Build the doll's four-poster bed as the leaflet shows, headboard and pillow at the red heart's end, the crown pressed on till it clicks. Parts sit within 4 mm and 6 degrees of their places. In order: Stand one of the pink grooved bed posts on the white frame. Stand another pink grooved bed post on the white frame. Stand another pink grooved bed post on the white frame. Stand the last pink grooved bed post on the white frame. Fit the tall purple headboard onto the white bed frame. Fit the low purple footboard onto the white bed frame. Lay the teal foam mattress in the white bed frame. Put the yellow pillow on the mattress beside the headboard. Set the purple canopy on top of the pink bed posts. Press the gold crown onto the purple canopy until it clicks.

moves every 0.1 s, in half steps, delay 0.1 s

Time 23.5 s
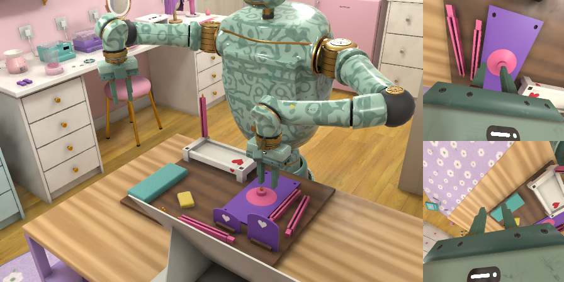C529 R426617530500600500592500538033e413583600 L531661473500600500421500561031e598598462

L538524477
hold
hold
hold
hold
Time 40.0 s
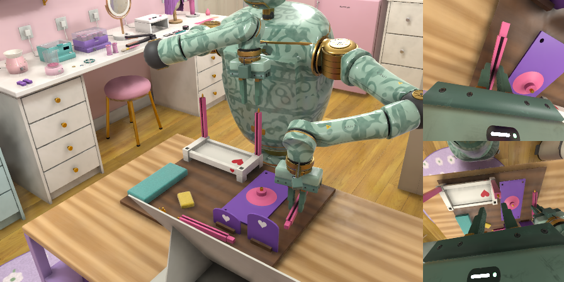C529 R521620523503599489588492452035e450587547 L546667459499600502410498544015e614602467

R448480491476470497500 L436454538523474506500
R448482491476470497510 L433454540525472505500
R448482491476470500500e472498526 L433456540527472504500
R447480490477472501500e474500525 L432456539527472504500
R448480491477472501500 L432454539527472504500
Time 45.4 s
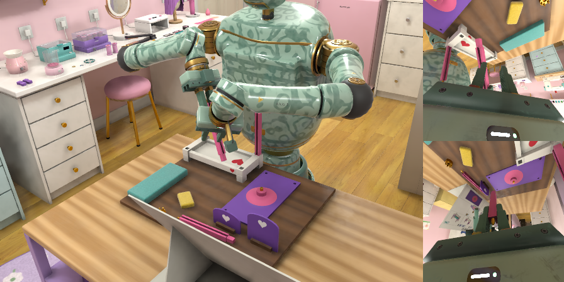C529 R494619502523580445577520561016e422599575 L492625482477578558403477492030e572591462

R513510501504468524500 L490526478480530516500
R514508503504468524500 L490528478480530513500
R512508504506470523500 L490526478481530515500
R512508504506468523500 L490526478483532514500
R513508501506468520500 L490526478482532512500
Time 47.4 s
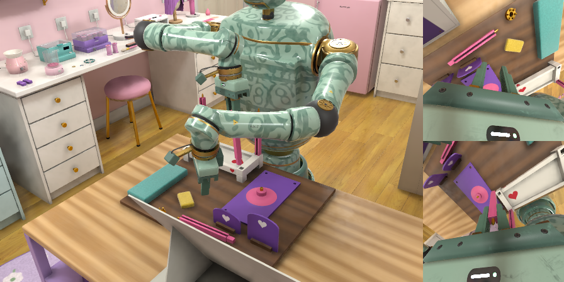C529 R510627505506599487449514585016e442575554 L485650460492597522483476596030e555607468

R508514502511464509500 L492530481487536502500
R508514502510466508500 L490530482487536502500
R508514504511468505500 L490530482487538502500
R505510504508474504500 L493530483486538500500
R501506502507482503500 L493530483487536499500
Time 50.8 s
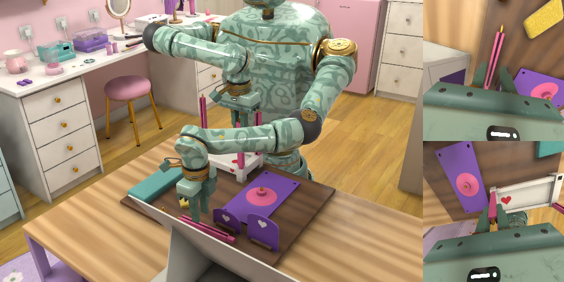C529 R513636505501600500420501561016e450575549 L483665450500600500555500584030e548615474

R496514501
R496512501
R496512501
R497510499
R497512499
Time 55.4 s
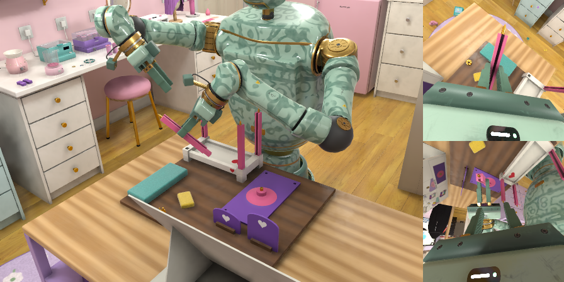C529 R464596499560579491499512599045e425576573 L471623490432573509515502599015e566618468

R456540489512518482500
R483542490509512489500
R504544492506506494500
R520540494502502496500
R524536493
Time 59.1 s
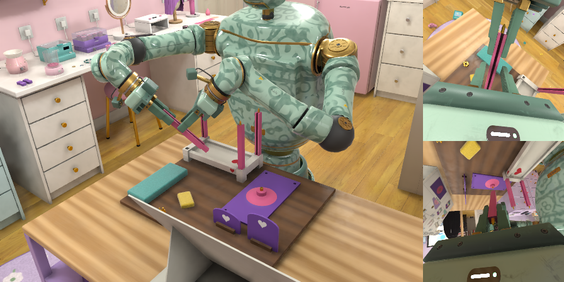C529 R467617493570570491513500599016e424591571 L473619492430571510514500599033e566617467

R497508521493490512500 L555506449492508484500
R501510533488482518500 L560532428485514474500e572486485
R500514543484478523500 L562548417484518470500e568492490
R500516546485476525500 L564554413485518467500e565492492
R501514548486474526500 L565554410485518467500
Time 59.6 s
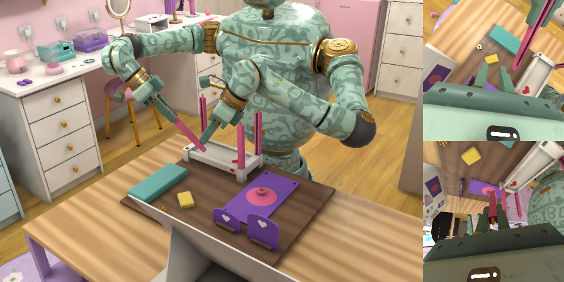C529 R467619501560579491499511599016e421590577 L489624476446584508525507596024e577612464

R501512548486472526500 L565554410485520467500
R499514549488472525500 L568554411485520467500
R498514547491472526500 L568552411486520466500
R500514546492472524500 L566550412489520466500
R501512548492472524500 L566550412489520466500
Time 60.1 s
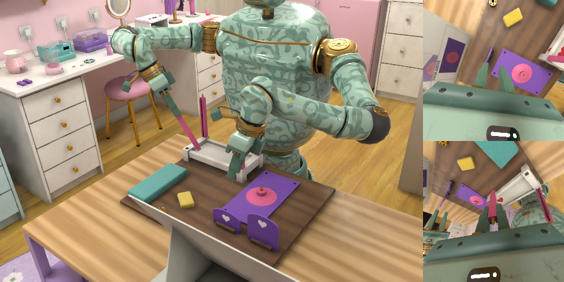C529 R468622514542591494471519594016e417586585 L507637453473596504545509589024e585609463

R499512549492470524500 L564548416490520468500
R499512549495470525500 L557544423493520471500
R500516546497470524500 L543534439496516476500
R499518544497468524500 L530524458496510483500
R499520544497468524500 L513514477496504491500
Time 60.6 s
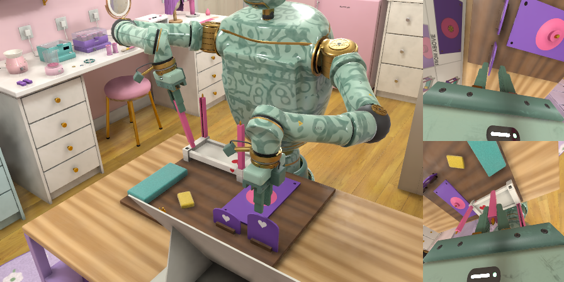C529 R469625527521598497443515581016e416580591 L522647434497600501560500580024e585609463

R499520544500470524500
R500520539502472521500 L498504497499500498500
R499520534502476518500
R498516526502482513500
R497510514501490509500 L496502501
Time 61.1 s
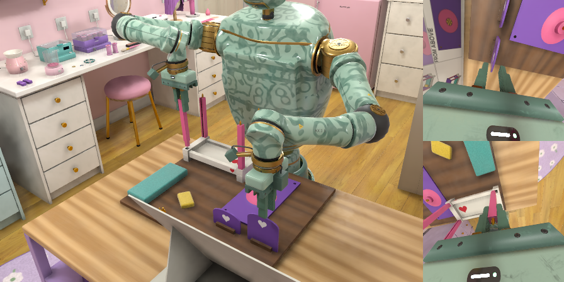C529 R470630538502600499423502563016e416576593 L524648432500600500561500579024e584609463

hold
R496502501
R496502501
hold
hold
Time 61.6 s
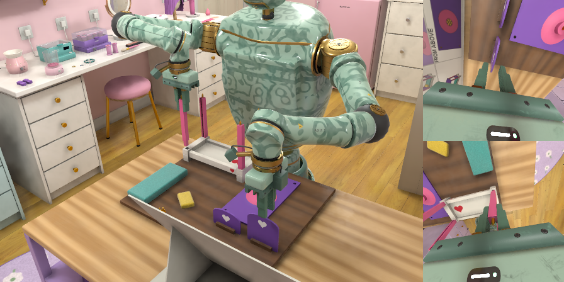C529 R470630539500600500421500561016e417575593 L524648432500600500561500579024e584609463

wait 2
R497506499500498500500
R497508499
R496512498501498497500
R494514499
R494516499
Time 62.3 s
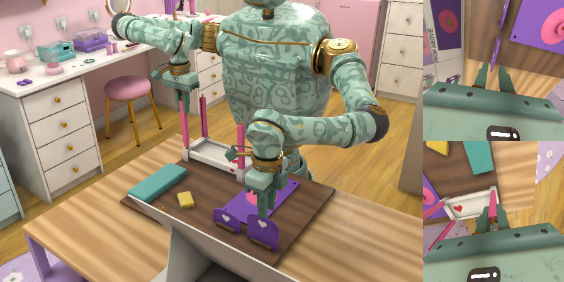C529 R470632539501600500420501560016e416576593 L524648432500600500561500579024e584609463

R497514499
R497514499
R497514499
R494516499
R494516499
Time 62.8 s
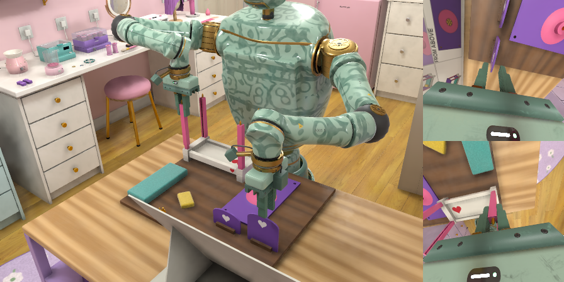C529 R470635539501600500420501560016e416578593 L524648432500600500561500579024e584609463

R494516499
R496516498
R496514498
R496514498
R496514501
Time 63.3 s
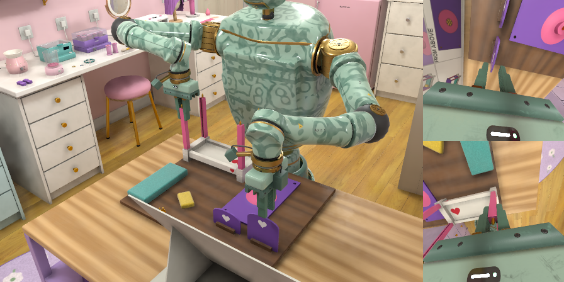C529 R470638539501600500420501560016e416580592 L524648432500600500561500579024e584609463

R496516501
R494504499
hold
hold
L497500499
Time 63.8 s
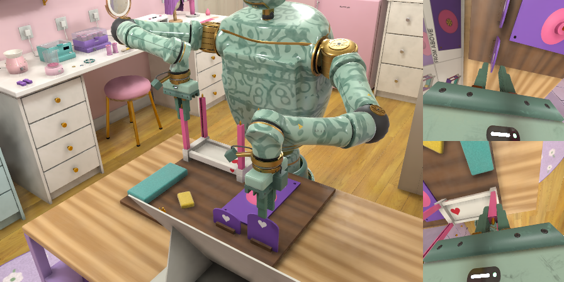C529 R469638539501600500420501560016e416580593 L523648432500600500561500579024e584609463

hold
hold
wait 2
R497506499
R496510498
R496516498499498503500
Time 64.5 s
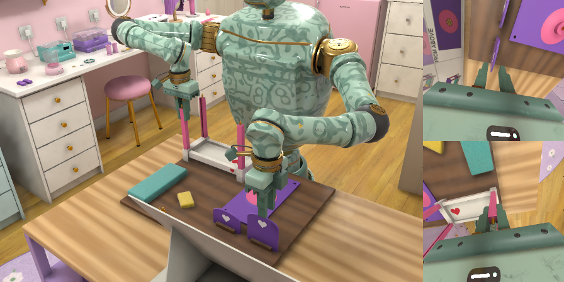C529 R470638539501600500420501560016e416580592 L524648432500600500561500579024e584608462

R496518498
R494504499500500500500
hold
hold
R496504501
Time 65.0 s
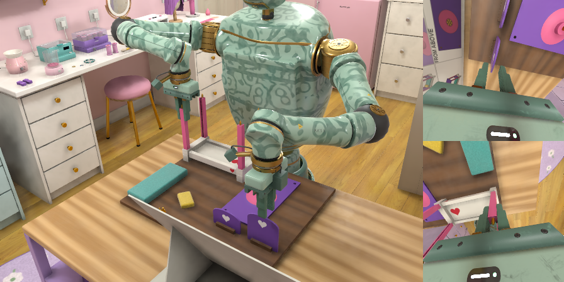C529 R470638539501600500420500560016e416579592 L523648432500600500561500579024e584609462

L497502499
hold
hold
R496504501498500501500 L497506499
R496504501498500501519 L497512499
R494500499 L497524499
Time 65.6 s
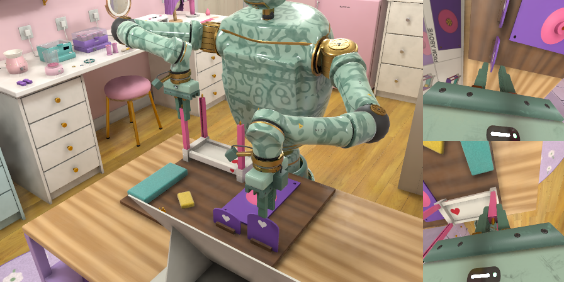C529 R470638539500600499420501560016e416579592 L524648432500600500561500579024e584609463

R494496499 L497532499
R496476498 L497536499
R497456499 L497534499
R497446499 L497524499
R497446499 L497512499500500500476
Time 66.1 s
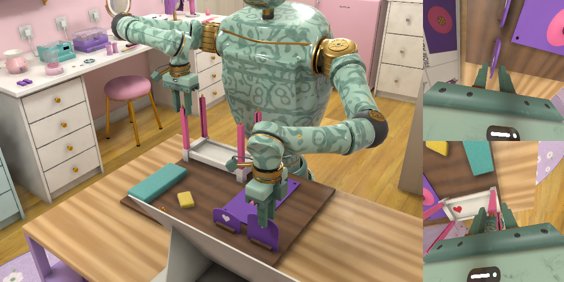C529 R469631539500600499420500560035e416576593 L524656432500600500561500579024e584613463

R497458499
R496474501
R496490501
hold
hold
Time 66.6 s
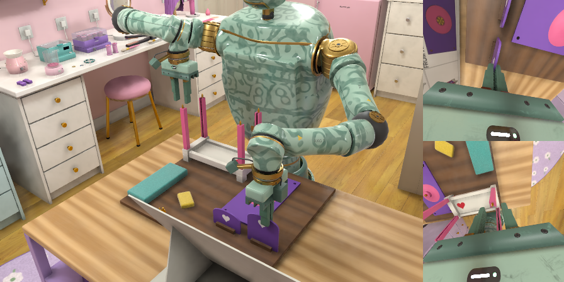C529 R469623539500600499420500560035e417571594 L524656432500600500561500579003e585613464

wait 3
L498502501
hold
hold
R489498488 L498496501
R480490475 L498484501
R466480450 L495464503502496499500
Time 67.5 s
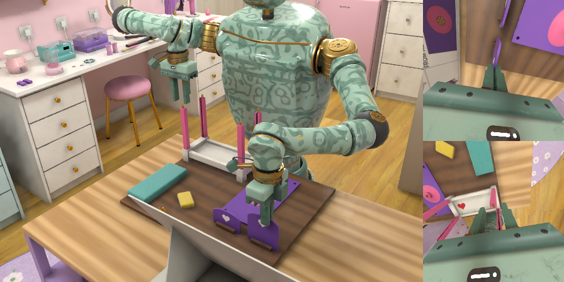C529 R468622537500600499420500560035e418571594 L524655432500600499561501579003e585613464

R453474428 L493442507502492499500
R443480413 L485424517502480499500
R440494408501500502540 L477412527500470500500
R443512413501500502540 L472404533500464500500
R449528421498500501540 L471402536502462499500
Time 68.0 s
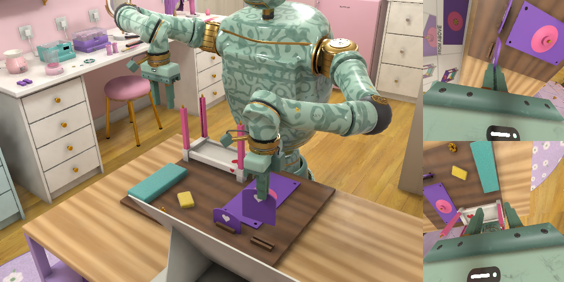C529 R456617517500600501420500560061e422567585 L521637437499600499547501588003e584602462

R456552435498500501523 L473402538502462499500
R466576450 L471402536502460499500
R475596464 L471402536502460499500
R481608472 L471404536500462500500
R482614476 L471410543500462500500
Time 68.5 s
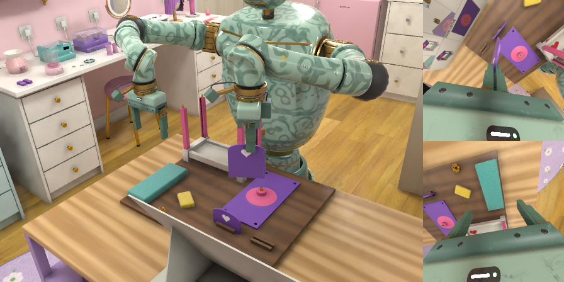C529 R448634503500600501420499560098e425575574 L515611447500600500513500599003e579580463

R483612475 L473420550500462500500
R484608477 L473442564500462500500
R487600480 L476466579501462502500
R489580483 L479486594503462501500e527468511
R491558487 L485496602502462499500e527470511
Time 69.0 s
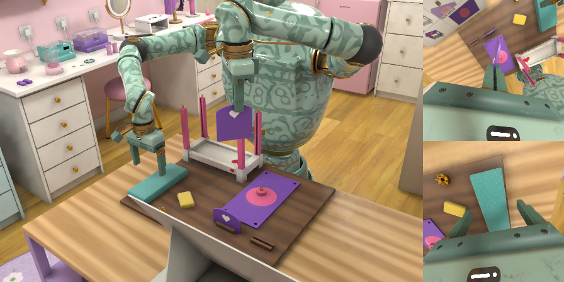C529 R444661498500600501420499560098e426591568 L510595464499600499478501598003e574562469

R493534493 L492500607502462499500e529470511
L498502608503462501500
R497506499 L508506605503462501500
L517510600501462502500e536476510
L526516599501462502500e541482506
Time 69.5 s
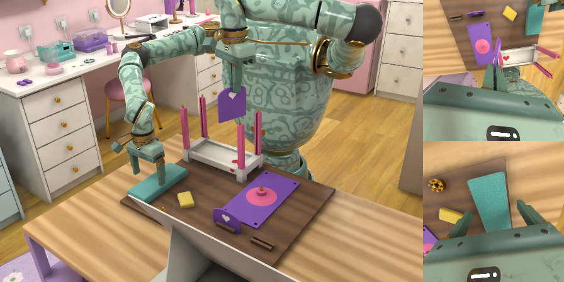C529 R444666497500600500420500560098e427595566 L510595492500600500445500584003e574552474

L534524597502464499500
L537526586503466498500
L532524572502472499500
L522518550503480501500
L513512530503488501500
